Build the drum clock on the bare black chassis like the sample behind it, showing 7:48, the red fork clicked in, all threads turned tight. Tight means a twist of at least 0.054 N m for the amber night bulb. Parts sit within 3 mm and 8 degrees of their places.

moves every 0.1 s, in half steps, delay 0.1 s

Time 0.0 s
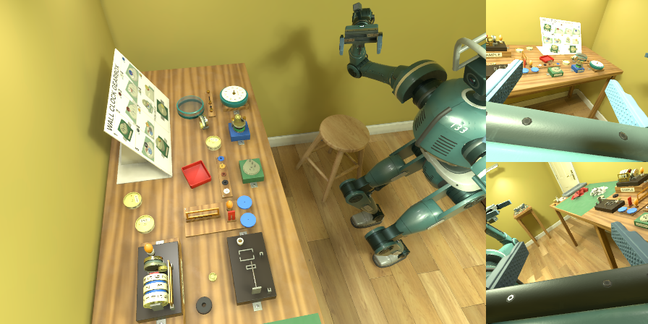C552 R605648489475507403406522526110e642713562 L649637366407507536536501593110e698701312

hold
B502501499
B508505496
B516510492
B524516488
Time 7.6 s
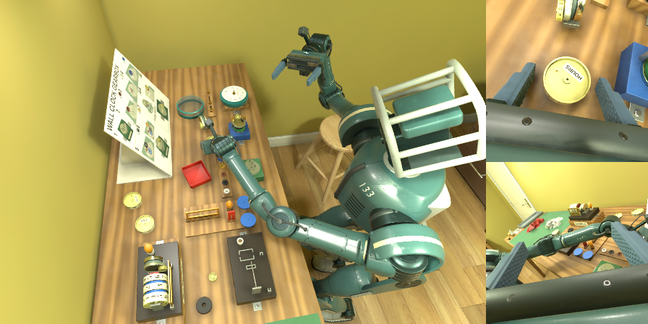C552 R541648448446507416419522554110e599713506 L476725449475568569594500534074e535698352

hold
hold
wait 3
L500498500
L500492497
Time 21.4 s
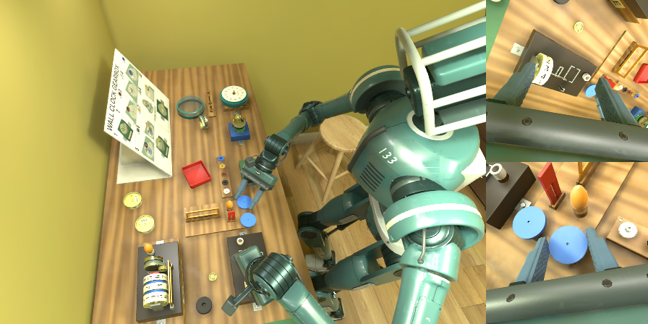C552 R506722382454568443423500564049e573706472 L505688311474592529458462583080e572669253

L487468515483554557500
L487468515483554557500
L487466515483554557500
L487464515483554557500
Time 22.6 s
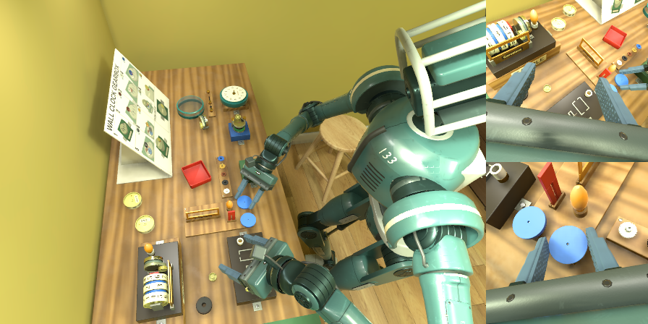C552 R506722382454568443423500564049e573706472 L499672318434557549560500580080e592656244

hold
R500498500
R498496499
R498492499
R500486500
R500472497500504497500
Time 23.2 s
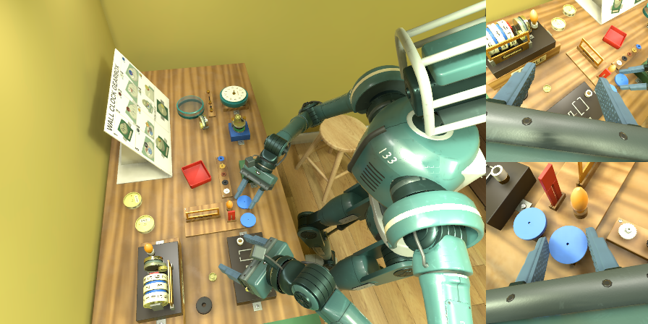C552 R506721382454568443423500564049e573706471 L499672318434557549560500580080e592657244

R500456493497510490500
R500438483495520476500
R501424471492532464500
R501418458488546452500
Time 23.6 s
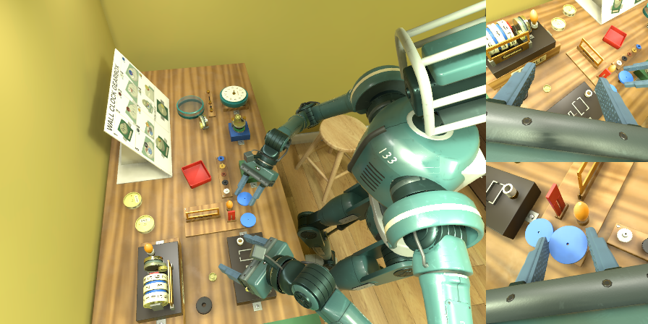C552 R506713381455571445428507569049e568705468 L499672318434557549560500580080e592657244

R504424451487554443500
R505438446486558438500e432468397
R506452445484562434500e434448424
R507466443483562435500e440436453
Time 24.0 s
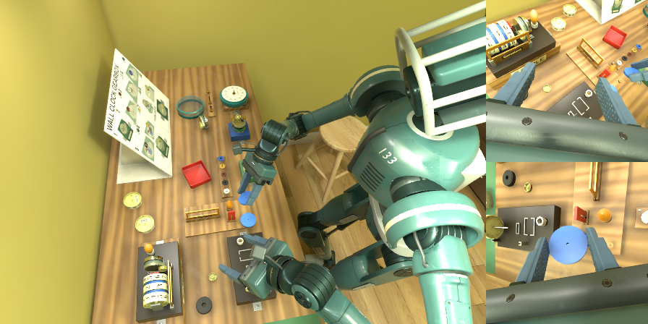C552 R506698371466581452466537587049e553700448 L499672318434557549560500580080e592657244

R507474443483562435500e451440462
R507484443483562435500e470460453
R507492440481562434500e490484440
R507502440483562435500
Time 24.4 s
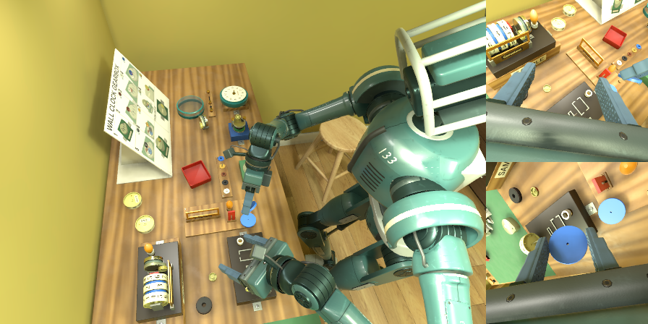C552 R508692357488587452533549581049e543689434 L499672318434557549560500580080e592656244

R507512440483562435500e506504452
R505526439483562435500e511512461
R502538440482562437500
R504554441484556441500
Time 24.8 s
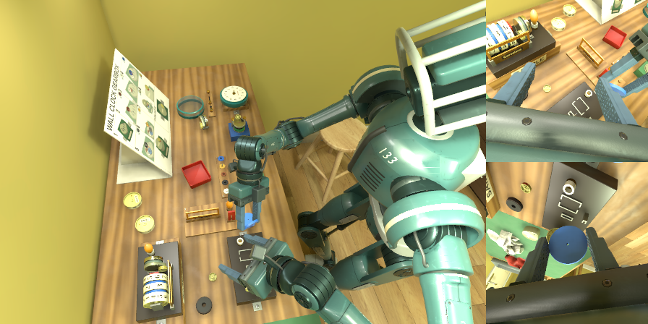C552 R509694346504583445577533555049e544690427 L499672318434557549560500580080e592656244

R504564448487548451500
R503564462491534466500
R502556474494522478500
R501538486497510490500
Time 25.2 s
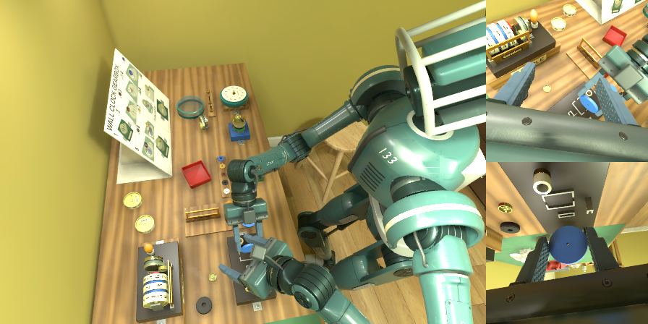C552 R510708335512574434598502521049e552699419 L499672318434557549560500580080e592656244

R502522491
R500508497500500500500
hold
hold
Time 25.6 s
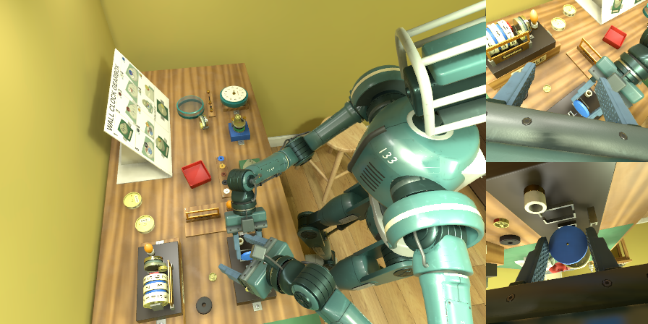C552 R510712333513573433598499518049e553699419 L499672318434557549560500580080e592656244

hold
R504500495
R506502489500502500500
R506502485
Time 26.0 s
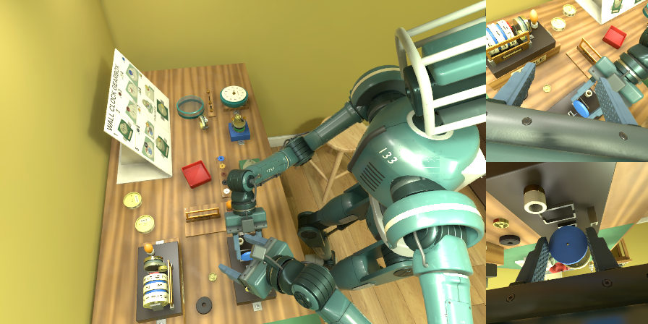C552 R511712332512573433599499517049e553700418 L499672318434557549560500580080e592656244

R503500485
R503500490
R502500494
R501500496
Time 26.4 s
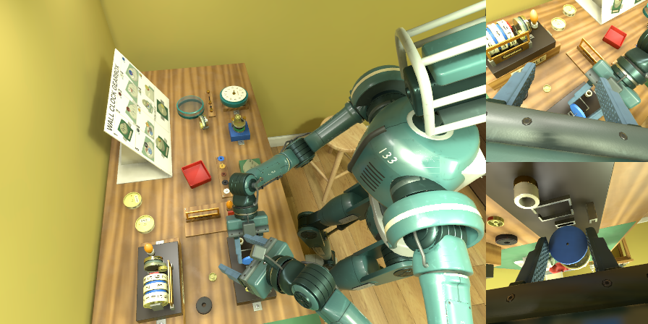C552 R511712330512573433599499517049e553699417 L499672318434557549560500580080e592656244

hold
hold
hold
R502498491
R503500482e494492495
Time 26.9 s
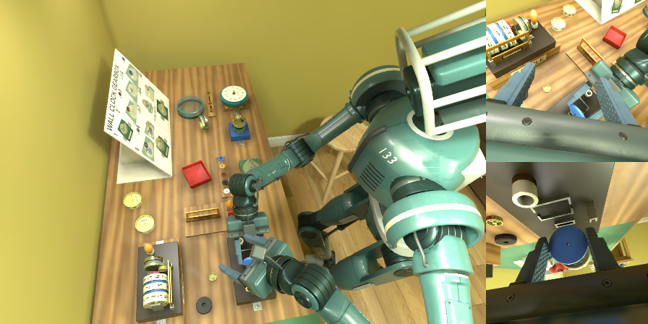C552 R511712329512573433599499517049e553699417 L499672318434557549560500580080e592656244

R507500470e489486492
R507500463e489482484
R507500460e490480483
R505500466e487480488
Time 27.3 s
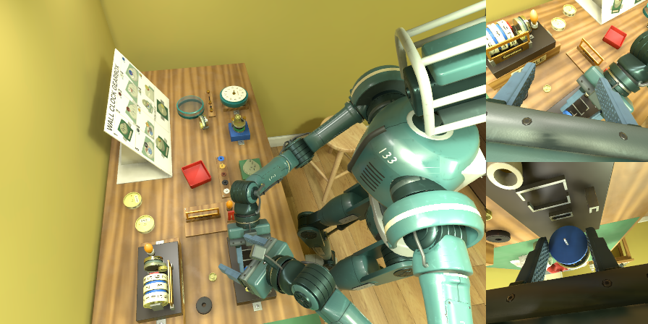C552 R512712323512573433599499517049e552697415 L499672318434557549560500580080e592657244

R504500478e490486493
R501500488
hold
R501500498
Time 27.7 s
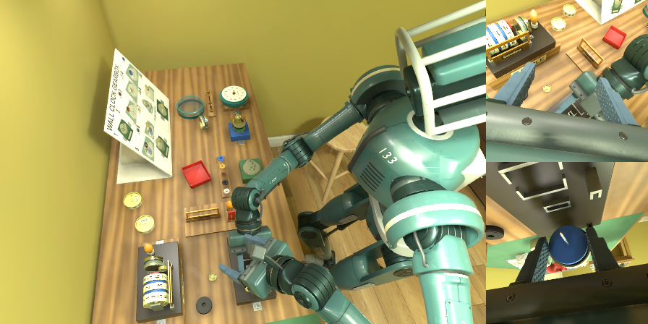C552 R513712319512573433599499517049e550694413 L499672318434557549560500580080e592656244

hold
hold
R500500500500500500510
hold
hold
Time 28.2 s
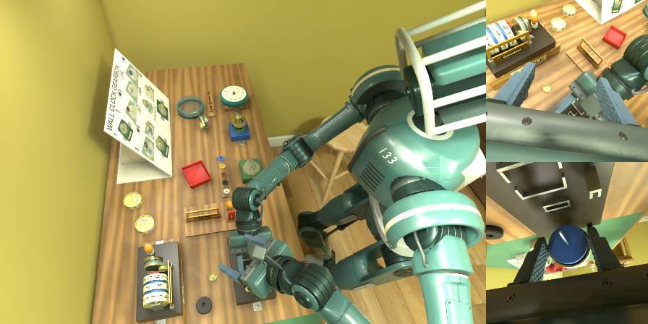C552 R513712319512573433599499517059e550694413 L499672318434557549560500580080e592656244

hold
hold
hold
hold
R499494504
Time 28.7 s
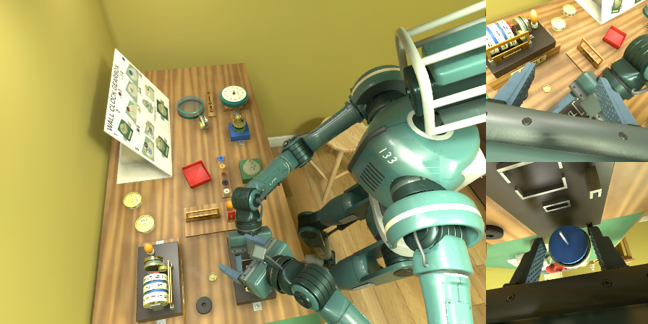C552 R513712319512573433599499517059e550694412 L499672318434557549560500580080e592656244

R499488512
R497480525502496504500
R497476538503492510507
R499472552504480525500
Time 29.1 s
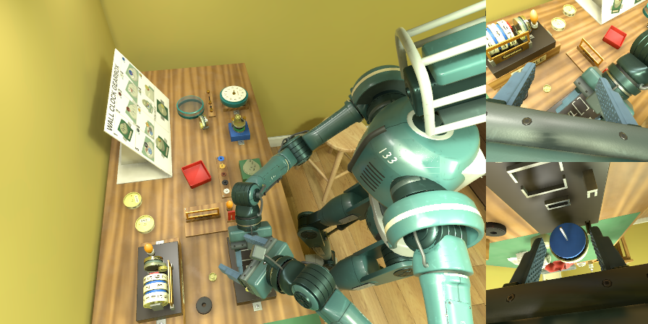C552 R513709322512574433598501518059e550693414 L499672318434557549560500580080e592656244

R501478563506468539500 L497500500
R505484571507456555500 L490498507504496498500
R509490579507446565500 L477496515509488494500
R509492582507440568500 L453496530519478487500
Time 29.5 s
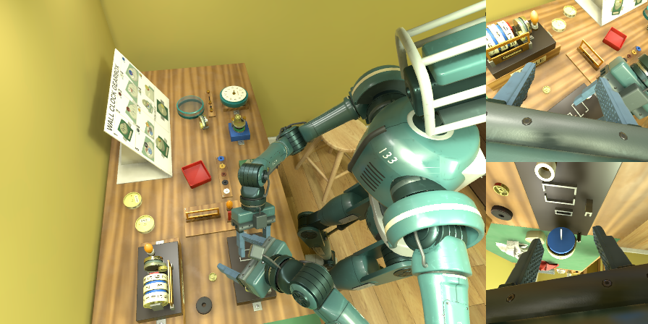C552 R513705335503579438586530542066e547693425 L498672319434557549558498581080e591659245

R508492580507438568500 L432500545526470482500
R506496576507436568500 L413512558529466474500
R507500572510434567500 L404524566527464470500
R504506565513436567500 L402538569520468470500
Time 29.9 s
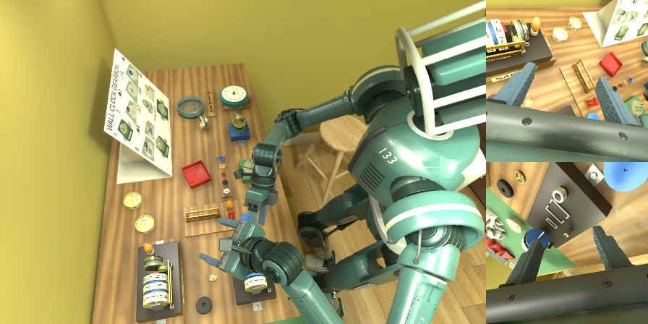C552 R515704354488580442528559576066e546692449 L480674330433559545534471589080e565678261

R501512556516436566500 L404548566510472473500
R496522546519438566500 L407558563502478477500
R492530538522440568500 L408564561494482481500
R487538528522446568500 L410570555485484487500
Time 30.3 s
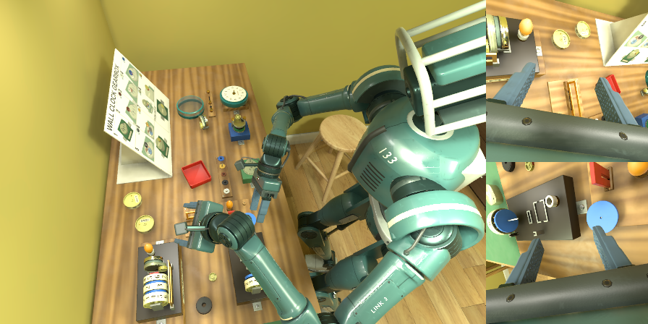C552 R515707363477579444473550582066e548689459 L463684342437568537515464592080e550681276

R484542518522450568500 L412574552478486493500
R483542510518456563500 L413580550473486503500
R484538505514464555500 L414582549471488509500
R489528502510476540500 L421586543471490513500
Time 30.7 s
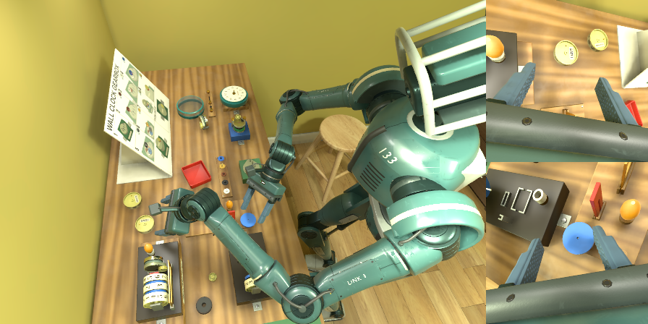C552 R511716367458571444428511568066e553689469 L443701355436575517504481598080e536679302

R493518500507486525500 L429590539471490516500e474478585
R496508499503494512500 L443584530478492516500e481474570
L453568517485496514500e487478562
R500498500500500500500 L470548507491498508500e494488545
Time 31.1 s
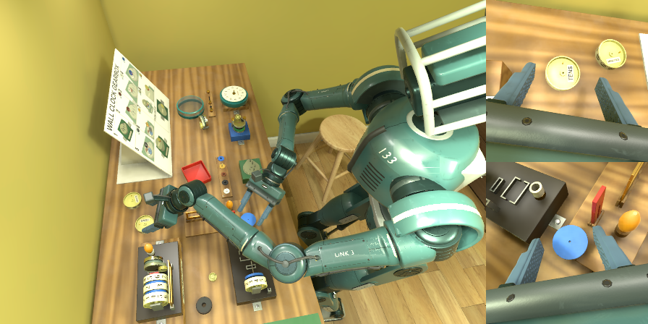C552 R510719367453568444423499564066e554690470 L430717362428570501499498600080e532675319

L484530501e498494523
L495516496499500502500e500498507
hold
hold
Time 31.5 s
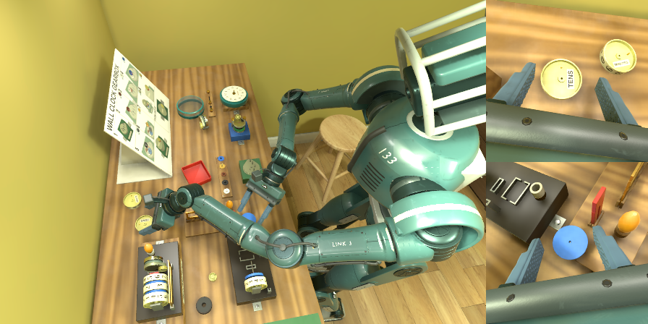C552 R510718367453568444423499564066e554690470 L428720362427568499499500600080e531674322

hold
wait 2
L498504499
L495510496
L494518495e498494509
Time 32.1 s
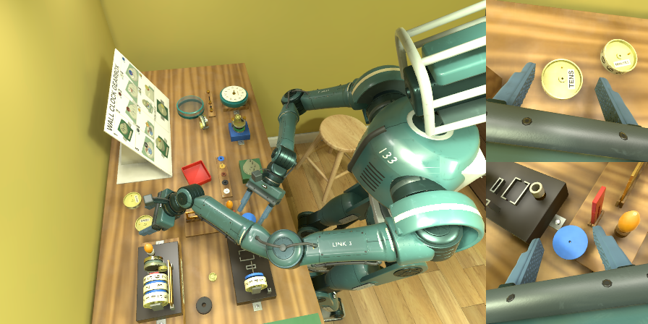C552 R510718367453568444423500564066e554690470 L428720361427568499499500600080e531674322

L492522494501500498500e499492512
L494516495
L496512499
hold
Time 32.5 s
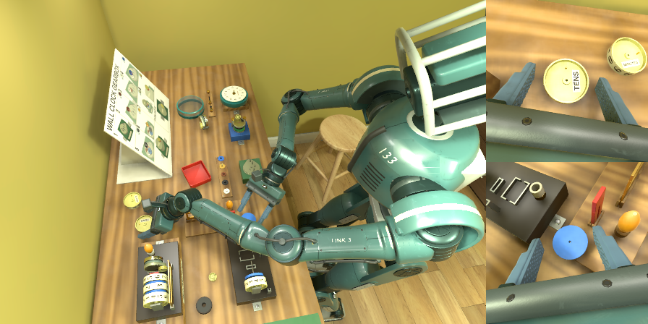C552 R510718367453568444423500564066e554690470 L427724360427568499499500600080e531673325

L500504500
hold
L500500500500500500472
hold
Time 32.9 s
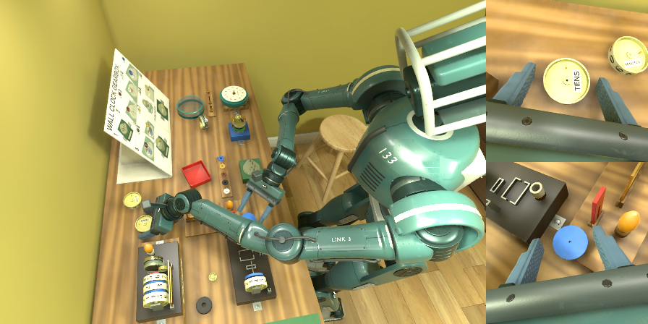C552 R510718367453568444423500564066e554690470 L426725360427568499499500600079e531673325

hold
hold
hold
hold
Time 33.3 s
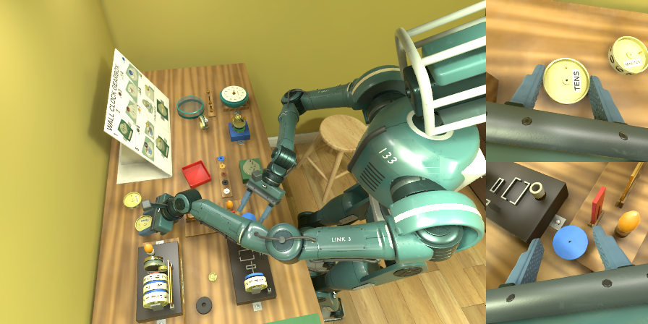C552 R510718367453568444423500564066e554690470 L426725360427568499499500600057e531673325

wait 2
L500498500
L501492498
L505478496501498498500
L512464494504494495500
L527446487511486488500
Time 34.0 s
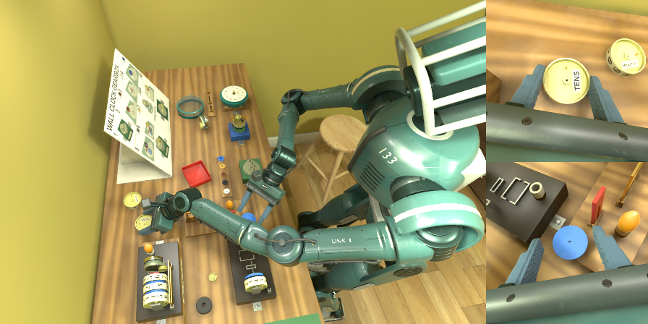C552 R510718367453568444423500564066e554690470 L428721360428569499497499600057e531672322

L544430480518476479500
L564422470525466469500
L581424465531458461500
L592434463538452456500
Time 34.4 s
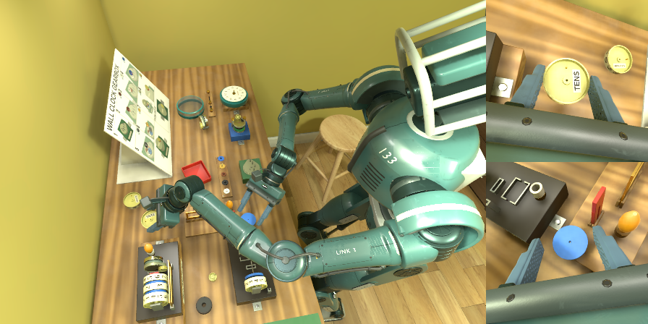C552 R510718367453568444423500564066e554690470 L438708356440580497478487597057e530668313

L597444462539448454500
L600456462538448451500
L599464464538448451500
L599474466540448452500
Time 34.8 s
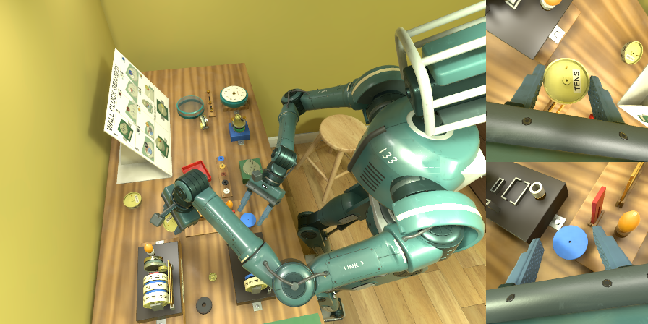C552 R510718367453568444423500564066e554690470 L457697348467594506440475576057e531665301

L599480466540448452500
L598488468540448452500
L597496470538448451500e541524431
L597504470538448451500e554530423
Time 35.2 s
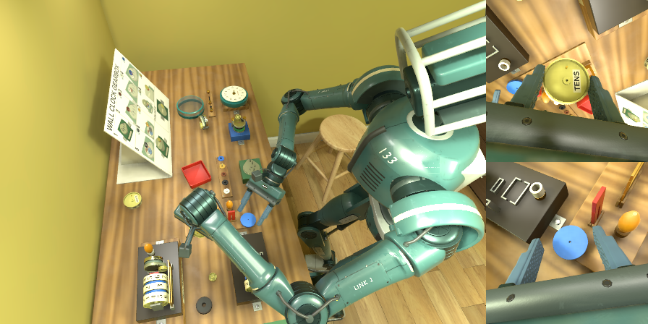C552 R510718367453568444423500564066e554690470 L480693341495596529408484536057e539671286

L597510470541448451500
L596524471543448452500
L590536472539450454500
L582550473536454457500
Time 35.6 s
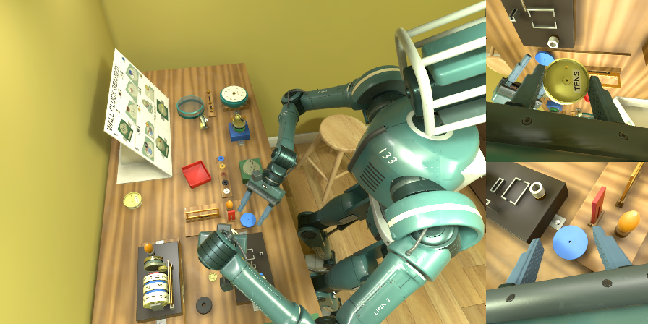C552 R510718367453568444423500564066e554690470 L497696336508585553400507503057e550678274

L568558475532460464500
L550560480522472474500
L529552484512484484500
L512536491506492492500
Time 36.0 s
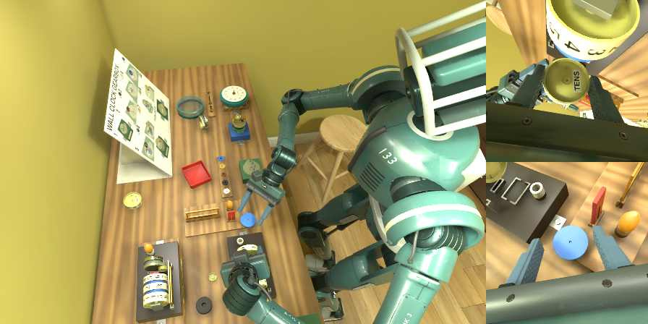C552 R510718367453568444423500564066e554690470 L510708331510571570406530482057e570685262

L504520495
hold
hold
hold
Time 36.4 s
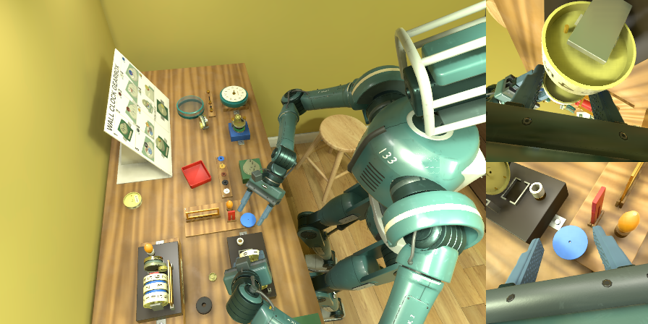C552 R510718367453568444423500564066e554690470 L511712331509569571407532481057e573687261

L501504496
L503506492497502500500
L503504490
L503502490
L502500491
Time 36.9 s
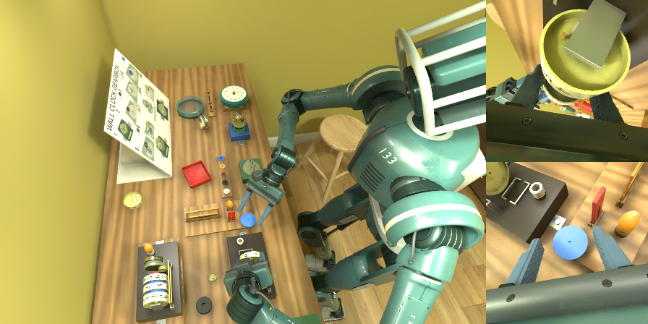C552 R510718367453568444423500564066e554690470 L511712329510570571407532481057e574686260

L502502491
hold
hold
hold
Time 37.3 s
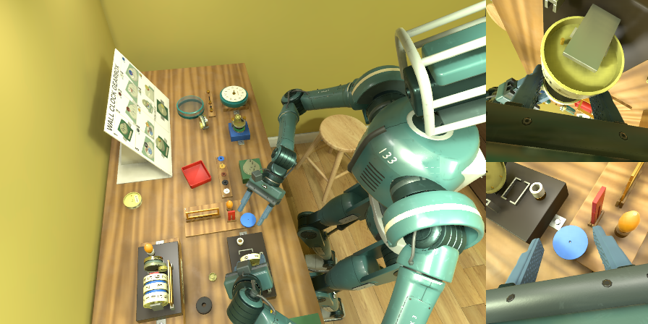C552 R510718367453568444423500564066e554690470 L511712328510570571407532481057e574686260

L502502487500500493500
L505502474502500484500
L507502468504500478500
L505502469502500477500
L504502478500500483500
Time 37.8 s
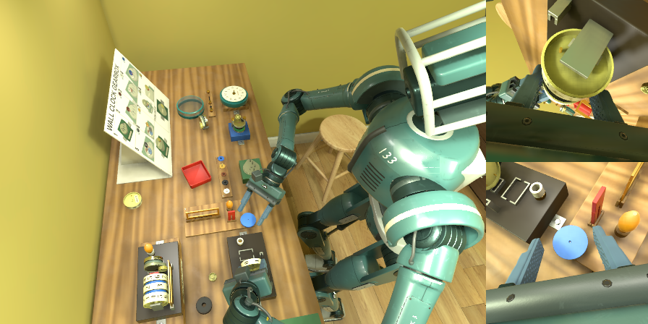C552 R510718367453568444423500564066e554690470 L513712323518567572411543482057e573685260

L502502491500500493510
hold
hold
hold
